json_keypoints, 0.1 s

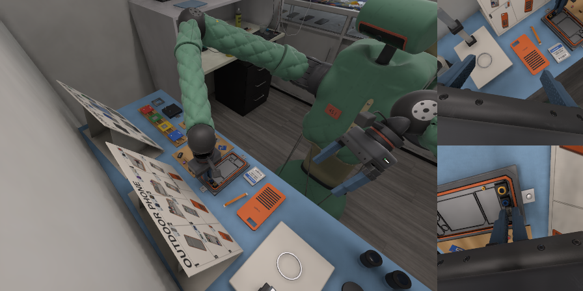R 712 -190 856, 0 -1 -100, 100 4 0, 9. L 553 114 1067, 62 -27 -73, -65 -70 -29, 110. Base. Camera 914 156 1483, -40 -52 -75, -77 64 -4
{"right": {"points": [712.3, -189.4, 975.8, 697.6, -190.7, 855.8, 726.2, -189.5, 855.7]}, "left": {"points": [477.8, 147.2, 1154.5, 510.0, 69.1, 1047.4, 595.0, 159.6, 1085.7]}, "base": [0.0, 0.0, 0.000]}

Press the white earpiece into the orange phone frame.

{"right": {"points": [712.8, -190.7, 975.0, 698.3, -191.9, 855.1, 726.6, -190.8, 855.0]}, "left": {"points": [477.9, 147.0, 1154.6, 510.1, 69.0, 1047.3, 595.1, 159.6, 1085.8]}}
